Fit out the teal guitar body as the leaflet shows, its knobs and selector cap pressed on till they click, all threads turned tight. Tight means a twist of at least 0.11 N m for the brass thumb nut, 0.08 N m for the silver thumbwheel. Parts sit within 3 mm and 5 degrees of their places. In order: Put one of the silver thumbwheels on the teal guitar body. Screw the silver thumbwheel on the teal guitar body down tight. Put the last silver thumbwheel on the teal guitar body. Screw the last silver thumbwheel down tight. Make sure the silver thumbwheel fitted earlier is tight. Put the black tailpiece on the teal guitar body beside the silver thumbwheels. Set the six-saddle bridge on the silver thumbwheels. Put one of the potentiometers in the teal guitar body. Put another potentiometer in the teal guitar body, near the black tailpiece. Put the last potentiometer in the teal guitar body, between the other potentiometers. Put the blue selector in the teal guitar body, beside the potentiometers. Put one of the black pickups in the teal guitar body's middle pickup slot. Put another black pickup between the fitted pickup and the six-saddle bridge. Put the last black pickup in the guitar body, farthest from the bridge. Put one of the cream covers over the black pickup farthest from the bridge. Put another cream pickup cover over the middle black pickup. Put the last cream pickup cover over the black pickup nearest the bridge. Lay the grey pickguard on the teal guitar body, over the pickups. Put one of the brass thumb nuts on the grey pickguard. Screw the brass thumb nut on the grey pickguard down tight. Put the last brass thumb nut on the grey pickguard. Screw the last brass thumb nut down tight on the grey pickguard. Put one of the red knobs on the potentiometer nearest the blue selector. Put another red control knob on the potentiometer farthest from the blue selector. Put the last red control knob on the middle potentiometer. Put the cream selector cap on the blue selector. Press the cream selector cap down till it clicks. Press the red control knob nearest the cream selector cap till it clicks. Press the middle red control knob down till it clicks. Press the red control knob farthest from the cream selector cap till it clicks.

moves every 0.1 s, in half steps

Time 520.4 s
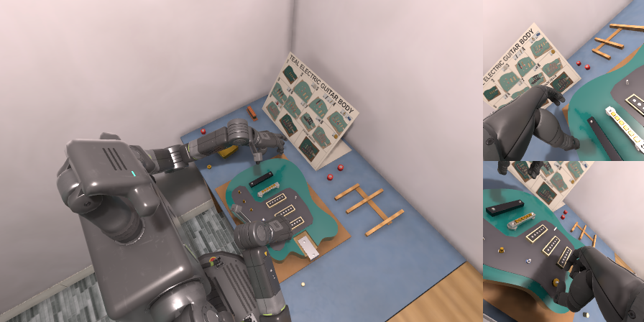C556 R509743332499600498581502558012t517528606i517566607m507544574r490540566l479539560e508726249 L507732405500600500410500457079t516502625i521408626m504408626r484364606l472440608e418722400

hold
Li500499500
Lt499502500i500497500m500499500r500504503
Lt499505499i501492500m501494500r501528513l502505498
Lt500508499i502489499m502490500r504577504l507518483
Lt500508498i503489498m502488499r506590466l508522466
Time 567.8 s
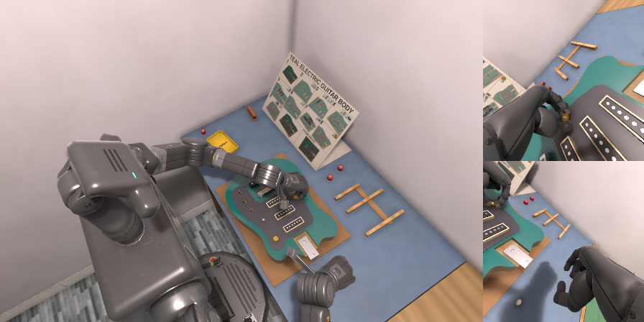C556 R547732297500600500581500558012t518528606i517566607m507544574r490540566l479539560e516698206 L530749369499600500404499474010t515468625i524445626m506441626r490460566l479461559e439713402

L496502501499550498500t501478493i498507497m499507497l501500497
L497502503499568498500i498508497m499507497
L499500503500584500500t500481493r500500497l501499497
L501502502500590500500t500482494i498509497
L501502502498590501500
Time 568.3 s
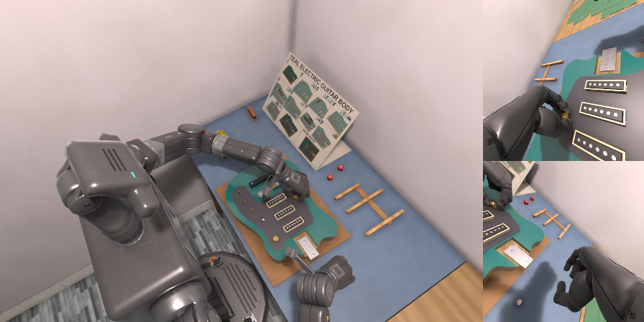C556 R547732297500600500581500558012t518528606i517566607m507544574r490540566l479539560e516698206 L530749369499600501404499529007t516465625i524443626m505441625r491460562l479460556e437704411

L499502503498590501500r500500497l500500498
L499502503497590499500
L499502503497590499500
L499502503500590500500t499482493r499499498l500499498
L500500500500578500500
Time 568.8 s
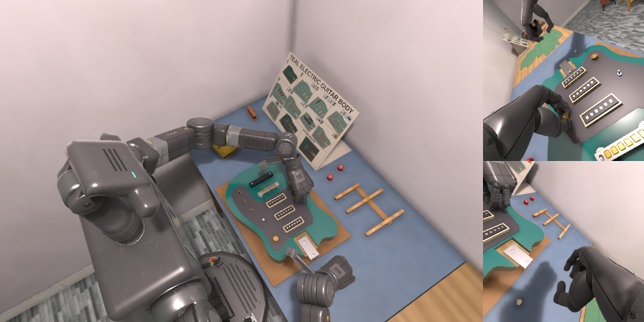C556 R547732297500600500581500558012t518528606i517566607m507544574r490540566l479539560e516698206 L530749370500600500463500593007t517465625i525444626m505442625r491460559l479460553e449698409

L500500500498562501500
L500500500498536501500t498482493r500499499l500499499
L497500499500514500500
hold
Lt498482494i497509496r500499499
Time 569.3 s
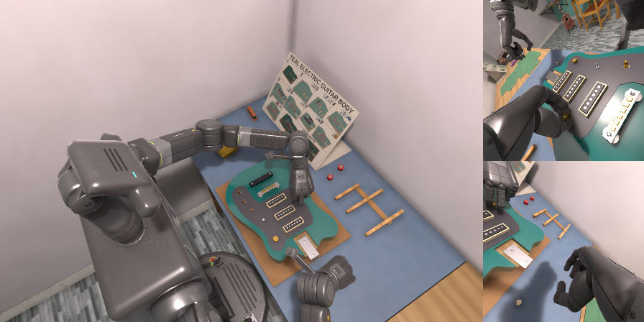C556 R547732298500600500581500558012t518528606i517566607m507544574r490540566l479539560e516698206 L530749370499600500491500600007t516465624i525444626m505442625r490459557l478458551e456695405

L500500500t499486496i498507498m500505498
Lt500495499i499502499m500502499
Lt500501500i501500500m500499500r500501501
L500500500499498498500t500501500i500499500m500499500
L500500500499496498500t500502500i500498500m500498500
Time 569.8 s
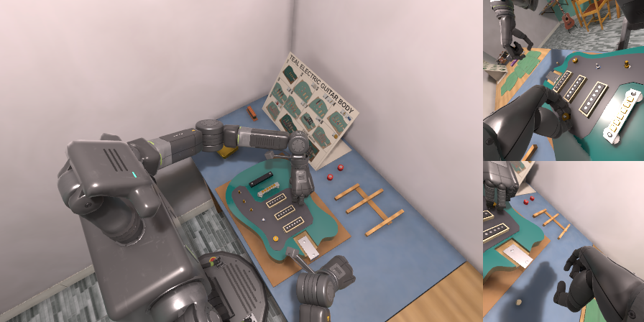C556 R547732297500600500581500558012t518528606i517566607m507544574r490540566l479539560e516698206 L530749370500600500490500600011t516467625i525443626m505440625r490459557l478458551e456695405

L498502501500492500500t500502500i500497500m500498500
L498500501500486500500t500506500i500492500m500494500r500500501l500501501
L498500501500470500500t499507499i500491499m500495500r500500504l500500503
L498500501500450500500i499491499m501497500r500501503l500502505
L496500501500428500500t499504499r499499505l500501503
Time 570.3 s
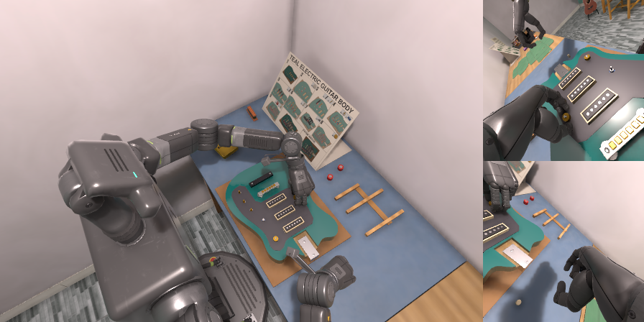C556 R547732297500600500581500558012t518528606i517566607m507544574r490540566l479539560e516698206 L530749370499600500468500595023t515473624i524434625m505435625r490459560l478459554e451698408

L496500501501412497500i499499500r500500505l500501502
L497500499499408498500t500501500i500500501m500499500r500500505l501501504e439540507
L497500497500406500500t501493499i500501500m500502499r500501502l501501503e448558483
L500500500500416500500t501486497i500504499m500505498r500500498l501500500
L501500502499432498500t502483496i499505498m500507497l501500497
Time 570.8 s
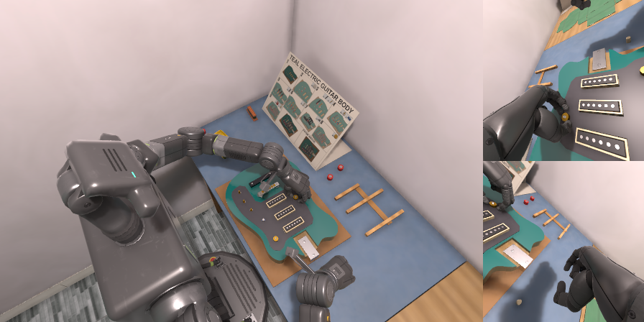C556 R547732297500600500581500558012t518528606i517566607m507544574r490540566l479539560e516698206 L530749370500600500407500537016t516467622i524435624m506438624r490460564l479461558e437708409

L501498502499458498500i499505499m500506498r500500497
L500496500500484500500t501489497r500500497l501500498
Li500502500m500504499l500500498
Li500502500m500505499r500500497l500500498
Lt500493499i500501500m500503500l500500498
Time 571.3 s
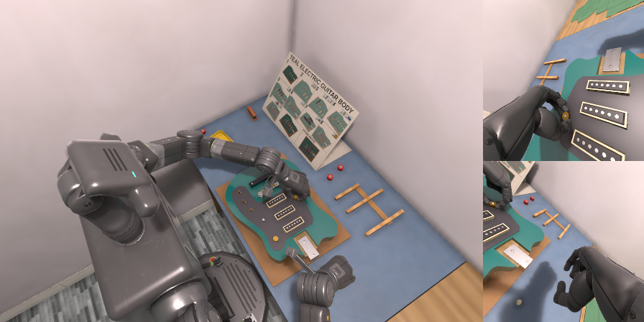C556 R547732298500600500581500558012t518528606i517566607m507544574r490540566l479539560e516698206 L530749370500600500403500524011t516465622i523438624m506440623r490460560l479461554e435710407

Lt500496499i500499500m500502500r500499497l500499498
Lt500498500i500498501m500501500
Lt500499500i500497501m499500500
Lt500501500m500499500r499499500l500499500
Lt501497499m499500500r500499502l500500502
L500500500t501490497i500503499m500503499
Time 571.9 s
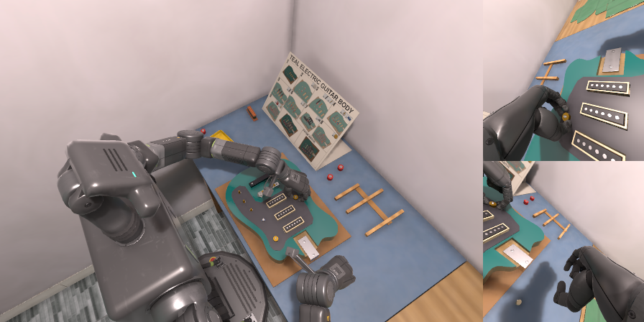C556 R547732297500600500581500558012t518528606i517566607m507544574r490540566l479539560e516698206 L530749370500600500403500525015t515468623i523435625m506439624r490458559l478459553e435710407

Lt502483494i500507498m500507497r500499500l500500501
Lt502479492i499509497m500509496r500499498l500499498
hold
Lt502479492i499506498m499509496r500499498
Ll500500499
Lr499500499
L501498497500502500500i499506498m500508497
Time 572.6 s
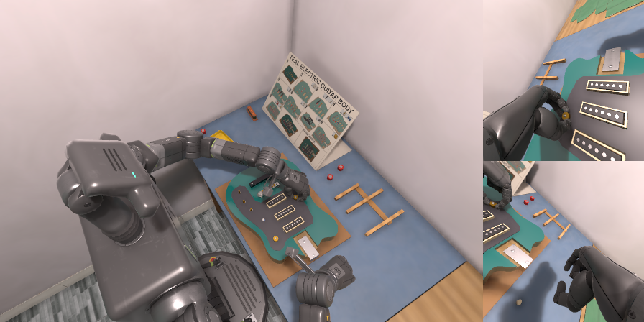C556 R547732298500600500581500558012t518528606i517566607m507544574r490540566l479539560e516698206 L530749370500600500403500525009t516465623i523440624m505442623r490457557l478459551e435710407

L501498497500506500500
L501498497500514500500
L502498499500538500500
L501498497500562500500
L499498498498576501500
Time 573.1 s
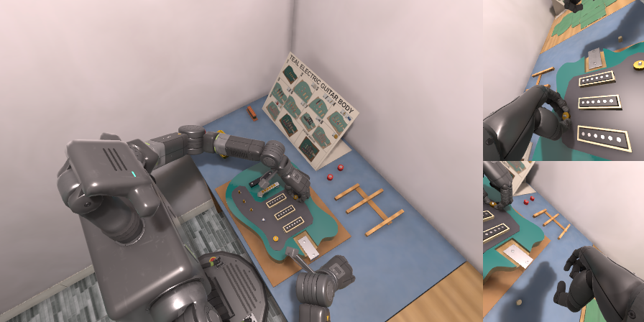C556 R547732298500600500581500558012t518528606i517566607m507544574r490540566l479539560e516698206 L530749370499600501417499555008t516465623i523439624m506443623r489457556l478459551e438706409

L499498498497572499500
L501498497497546499500
Lt498481492i499508497
hold
hold
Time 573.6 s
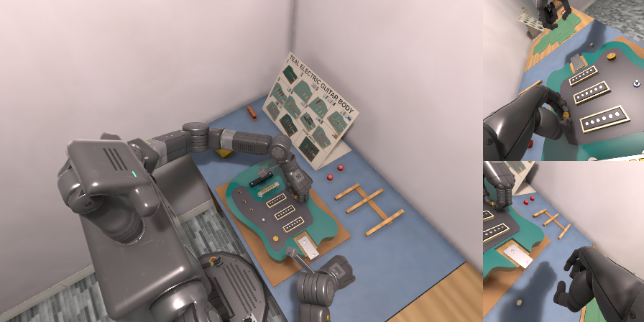C556 R547732298500600500581500558012t518528606i517566607m507544574r490540566l479539560e516698206 L530749370500600500435500576007t518464623i523439624m505444623r489457556l478459551e442703409

hold
hold
L499498496500536500500
L499498496500572500500t497481492i499507498m500505498
L501498496500586500500
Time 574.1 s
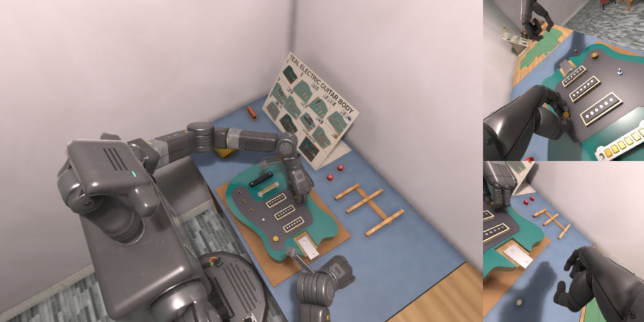C556 R547732298500600500581500558012t518528606i517566607m507544574r490540566l479539560e515698206 L530750370500600501462499593007t518464623i523439624m505443623r489457556l478459551e447701408

L499498496498580501500
L498496494498552501500
Lt496482493
hold
hold
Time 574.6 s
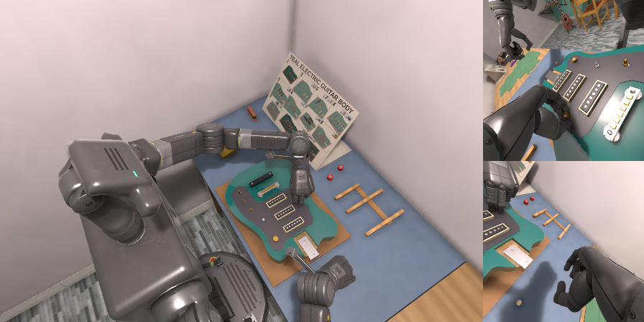C556 R547732298500600500581500558012t518528606i517566607m507544574r490540566l479539560e516698206 L530749370499600500492500600008t516464623i523440624m505443624r489457556l478459551e456697403

L497498497499536498500
L497498497500570500500
L499498496500584500500
L497498497500580500500
L495498497498552501500
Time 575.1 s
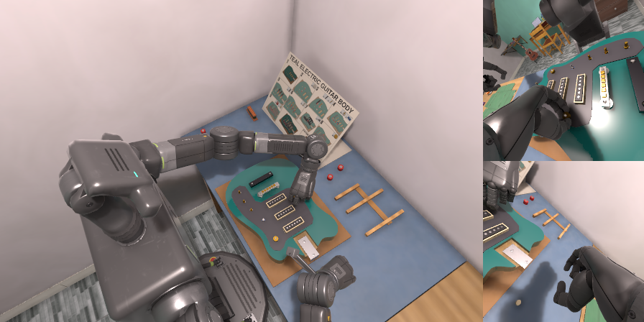C556 R547732297500600500581500558012t518528606i517566607m507544574r490540566l479539560e516698206 L531749370500600500548500588008t516464623i523439624m505444623r489457556l478459551e469691393

L495498497499522503500
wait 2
Lt498486495i499506498m500504498
Lt499495498i500502499m500501499
Lt500501500i500499500m500499500
Lt500501500i500498500
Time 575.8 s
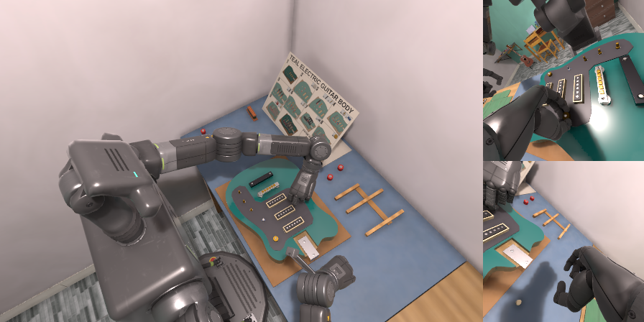C556 R547732298500600500581500558012t518528606i517566607m507544574r490540566l479539560e516698206 L531749370499600500552500585009t516465623i523439624m505444623r489457556l478459551e472689390

Lt500501500i500498500m500498500
Lt499501500i500498500m500497500
Li500499500
L496496501i500502500
L498494501
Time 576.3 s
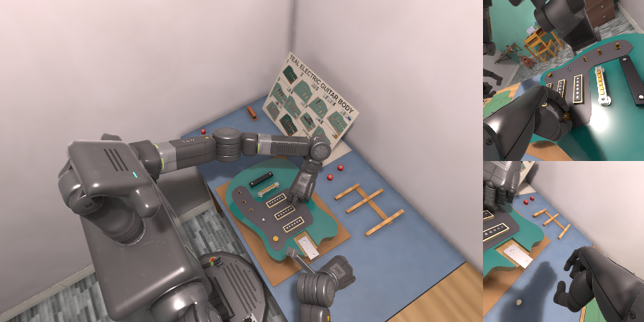C556 R547732297500600500581500558012t518528606i517566607m507544574r490540566l479539560e516698206 L530749370499600500552500585015t516468623i523437624m505440623r489457556l478459551e472689390

L498486501499496498500
L497478499499492498500t500500499i500501500
L496476501500484500500
L496476501500476500500t500502500i500498501m500497501r500502504l501501504
L498478501500468500500t500503501i500497501m501496501r500501504l500501503
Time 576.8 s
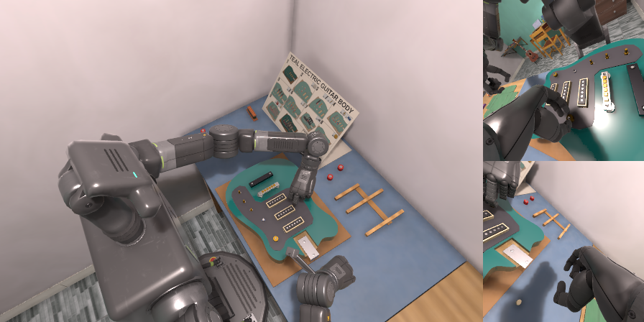C556 R547732297500600500581500558012t518528606i517566607m507544574r490540566l479539560e516698206 L530745369500600500542500591014t515468623i523439624m505440624r489458557l478459552e469690394

L498482501500464500500m501496501r501503505l501502506e472506532
L498488501500474500500t500502501i501498501m501497501r500501506
Lr500501505l501501504
hold
Li500499500r500500502l500500502
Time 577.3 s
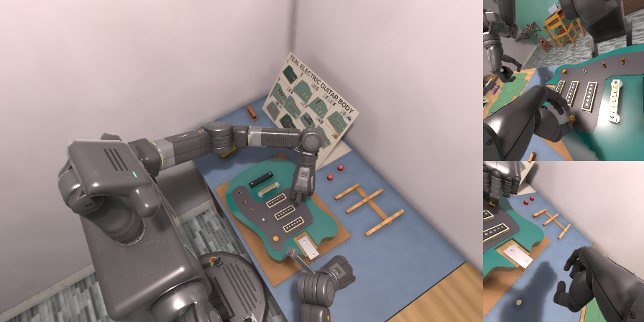C556 R547732298500600500581500558012t518528606i517566607m507544574r490540566l479539560e516698206 L530742370499600500525500597021t515471624i524435626m506435625r490460565l479461559e465691399

hold
L496498501t499505501i499494501m500503498
Lt499517503i497481503m499515486
Lt500530501i497468500m499523467
Lt501534498i494467497m500518460
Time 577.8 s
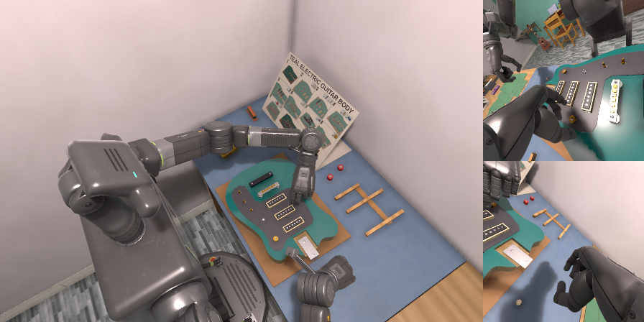C556 R547732297500600500581500558012t518528606i517566607m507544574r490540566l479539560e516698206 L530742370500600500526500597038t514486627i522417628m505450610r490460566l478461560e465691399

Lt501526496i494478495m501507468
Lm501501484
Li497497499m500501494
Lm500499495
hold
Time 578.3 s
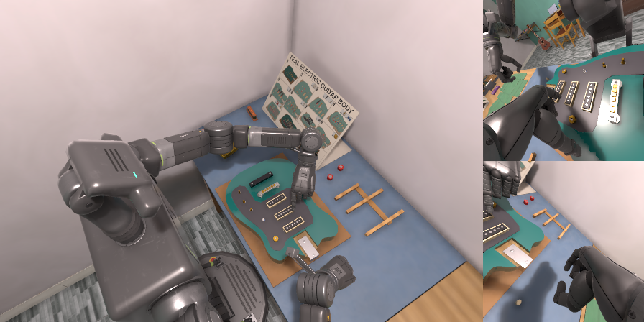C556 R547732297500600500581500558012t518528606i517566607m507544574r490540566l479539560e516698206 L530742370499600500526500597071t515512623i515394624m506457576r490460566l478461560e465691399

hold
L500498500t500490501i500504501
L501498497500498500500t500484502i500509502
L501498497500494500500t500484499i500511502
L500498500500490500500t500487493i500513497
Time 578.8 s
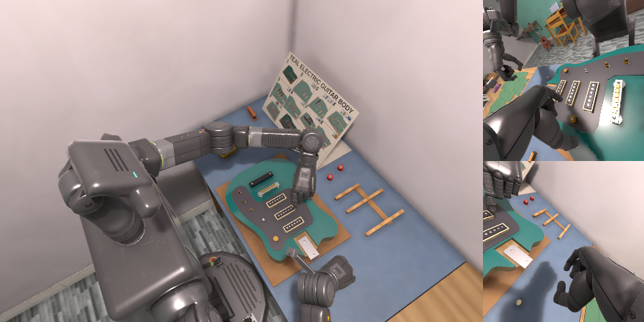C556 R547732297500600500581500558012t518528606i517566607m507544574r490540566l479539560e516698206 L531742369499600500523500597051t515496624i515405626m506456575r490460566l478461560e465691399

L499498503499484498500t500488485i500511494
L496498501499478498500t501490485i500510489
L496498501500470500500t501491489i501511485
L498498501500464500500t501488495i501511488
L499498503500458500500t500491498i501510493
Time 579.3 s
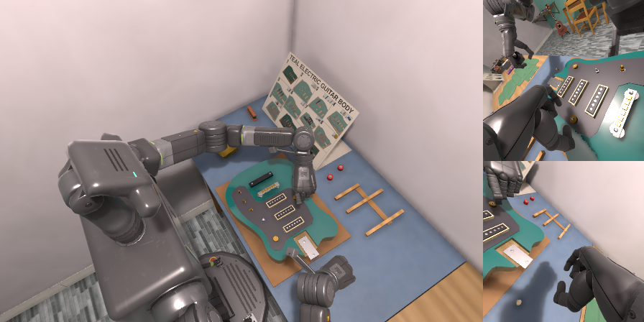C556 R547732298500600500581500558012t518528606i517566607m507544574r490540566l479539560e516698206 L531742369499600500501500600027t516481607i516423610m506456575r490460566l478461560e459694403

L499498503500454500500t500495499i501509498
L496498501500450500500i501505500
L497498503499446498500t501496500i501505500
L497498503499446498500t500501500i500504500
L496500501500446500500t500498500i500503500e460508521
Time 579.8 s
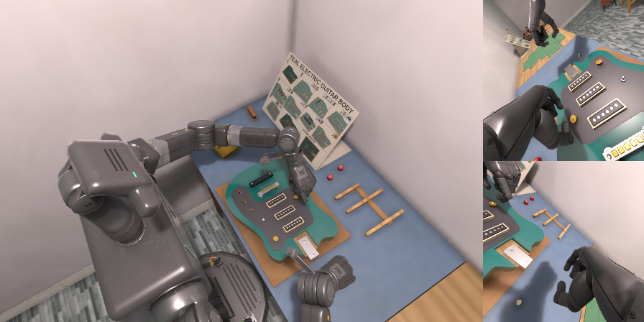C556 R547732298500600500581500558012t518528606i517566607m507544574r490540566l479539560e516698206 L531742370500600500455500589015t517474607i517432608m506456575r490460566l478461560e448699408

L496500501500448500500t500498500
L496500501500452500500t500499499i500502499m500500499
L496500501500456500500t501495498i501507497m500500497r500499498l501500498
L496502501500460500500t500500499i500502499m500500499r500499500l501500500
L498502501500468500500t501495498i501505498m500500499r500500498l501500498
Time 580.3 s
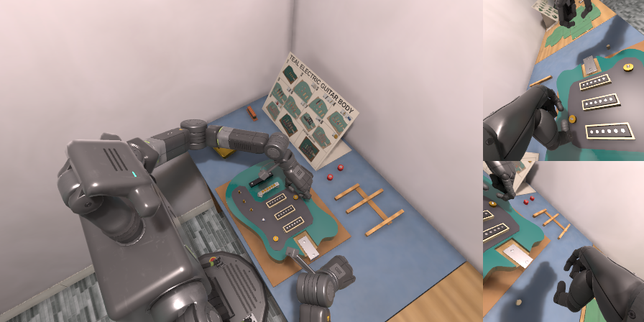C556 R547732297500600500581500558012t518528606i517566607m507544574r490540566l479539560e515698206 L531743370499600500420500560009t517472605i518437606m506457572r490459565l479461559e441701411

L499502503500474500500t500501501i499496501m500500502r500500501l500500501
L498504501500482500500i499497501
L498506501499488498500
L498510501500492500500
L496514501
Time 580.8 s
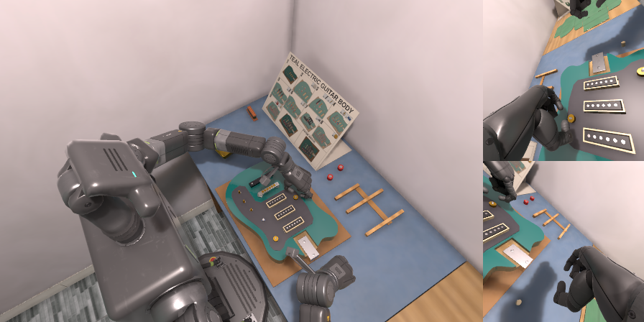C556 R547732297500600500581500558012t518528606i517566607m507544574r490540566l479539560e515698206 L531745370499600500412499548011t517472606i517434607m506457574r490460566l478461560e439703411

L497516499
L498518501
L498520501
L498522501
L498520501
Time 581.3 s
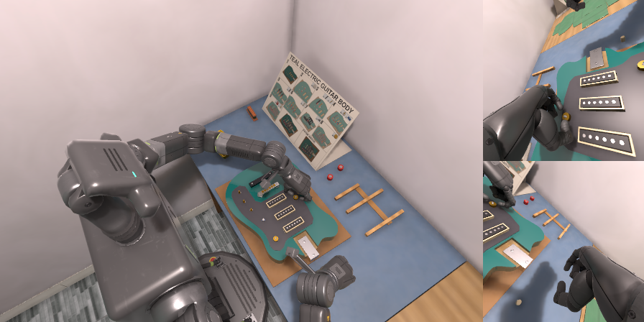C556 R547732297500600500581500558012t518528606i517566607m507544574r490540566l479539560e515698206 L531751370499600500413499548011t517472606i517434607m506457574r490460566l478461560e438705410

L496518501
L496514501
L498508501
hold
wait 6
Lt500495500i500504500
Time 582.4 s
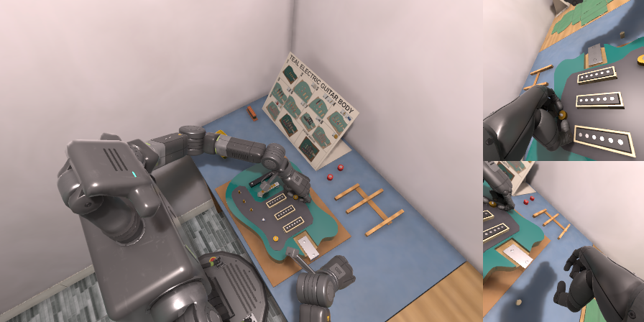C556 R547732297500600500581500558012t518528606i517566607m507544574r490540566l479539560e515698206 L531754370499600500413499548011t517472606i517434607m506457574r490460566l478461560e438707409

L499496503
Li500505500
Lt500502500i500505500
hold
Lt500501500i500501500
Lt501494498i501505497m500500499r500500499l500500499
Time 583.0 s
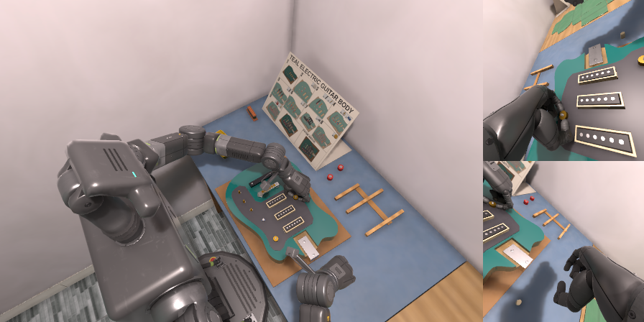C556 R547732297500600500581500558012t518528606i517566607m507544574r490540566l479539560e515698206 L531754370499600500413499548007t517471607i518440608m506457574r490460566l478461560e438706409

Lt501488495i502509494m500500497r500500497l501500497
Lt501487494i502511493
Lt501487494i502513494m500500497r500500497
Lt501487494m500500497r500500497l501499497
Li503513493m500500497
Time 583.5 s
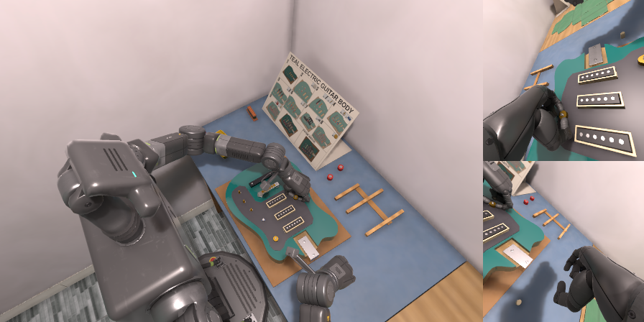C556 R547732297500600500581500558012t518528606i517566607m507544574r490540566l479539560e515698206 L531754370499600500413500548004t518468606i518441608m506457570r490460562l479461556e438706409

Lt501486493i503514492m500500497r500500497
Lm500500497r500500497l500500498
L497498497500504500500m500500497l500500498
L497498499500506500500i501514492m500500497r500499497l500500498
L497498499500512500500
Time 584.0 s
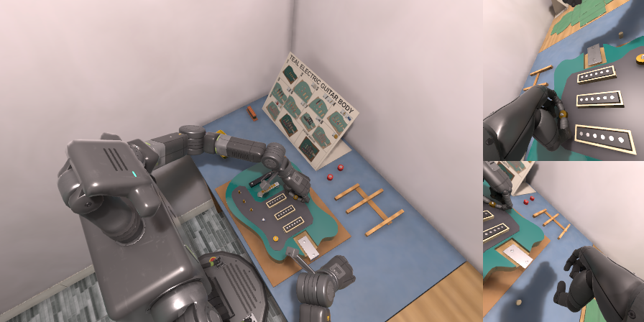C556 R547732298500600500581500558012t518528606i517566607m507544574r490540566l479539560e515698206 L531754370499600500414500550003t517467606i519441607m506456565r490460558l479460553e438706409

L497498499499524498500t502486493m500499498l500499499
L499498498500538500500
L499498498500550500500m500499498r500499499l500499499
L497498499500556500500
L497498497500556500500
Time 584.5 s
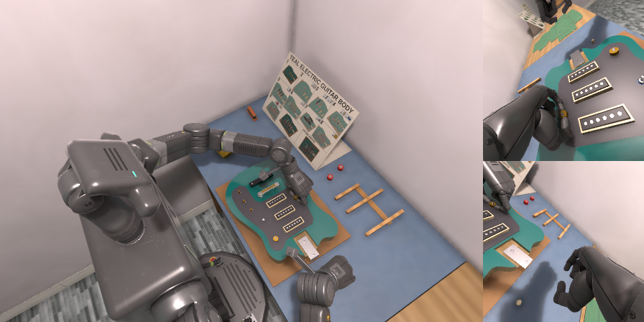C556 R547732298500600500581500558012t518528606i517566607m507544574r490540566l479539560e515698206 L531754370500600500437500578004t519467606i520441608m506455563r490458557l478459551e443703408

L497498497500542500500r499499499
L497498499499522498500
L496498499
hold
hold
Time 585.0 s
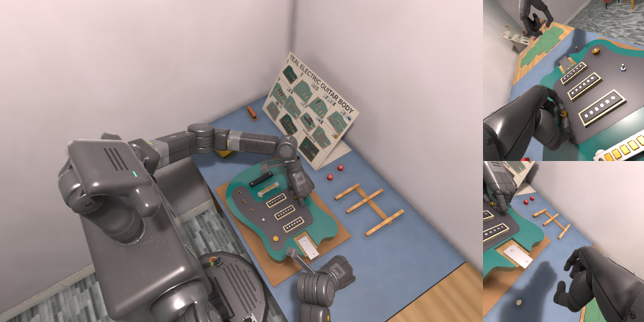C556 R547732298500600500581500558012t518528606i517566607m507544574r490540566l479539560e515698206 L531754370500600499453501588004t520467606i520441608m506455562r490458556l478459551e447702407

L497498499500514500500
L497498499500528500500
L501498502502534499500
L503498501502534499500
L503496503500522500500
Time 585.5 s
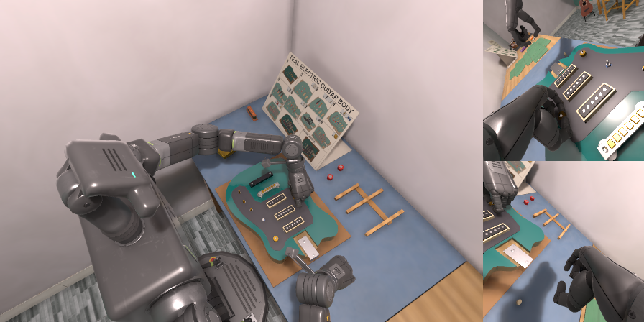C556 R547732297500600500581500558012t518528606i517566607m507544574r490540566l479539560e515698206 L530754369500600500471500596003t519467606i520443607m506455562r490458556l478459551e452700404

hold
hold
L503498503t499490495i501510495
Lt500496498i500504498
Lt500501500i499500500
L503498503502498499500i500499500
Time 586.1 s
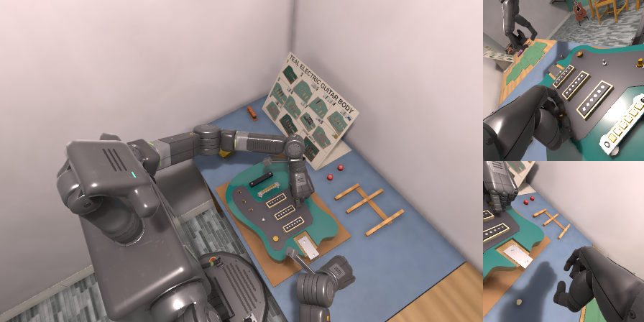C556 R547732297500600500581500558012t518528606i517566607m507544574r490540566l479539560e515698206 L530754369499600500478500597004t521467606i520441608m506455562r490458556l478459551e453700404

L503498501502494499500t499502500i500499500
L501498502500488500500t499503500i500498500
L501498502500476500500t498505500i499494499m500500502r500501501l500501501
L499498503500464500500t497506500i499493499m500501506r501503503l501502503
L499498503500450500500t497504500i498495500m500502507r500502506l501502505e461508523
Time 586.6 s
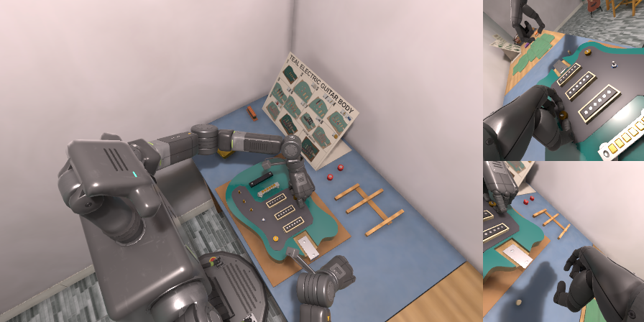C556 R547732297500600500581500558012t518528606i517566607m507544574r490540566l479539560e515698206 L531754370499600500465500594011t520472607i520437607m506455563r490458556l478459552e449701406

L497498503501442497500t498500500m500501507r500501505l500501503
L495498504501440497500t499498500m500500506l500500502
L497498503500442500500r500500502l500500502
L498498501498448501500r500500502
L498498501499460498500t500499500m500500501r500500502
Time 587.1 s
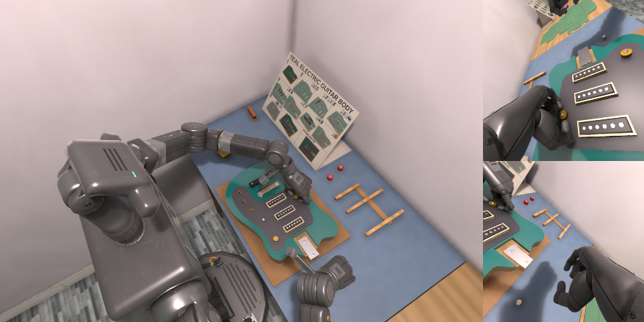C556 R547732297500600500581500558012t518528606i517566607m507544574r490540566l479539560e516698206 L531754370499600500420500561013t517473607i518433608m506457573r490460563l478461557e440704410

L498498501499478498500m500500501r500500502l501500502
L498498501500492500500r500500502
Lr500500502
Ll500500501
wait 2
Lt500495500i500505500
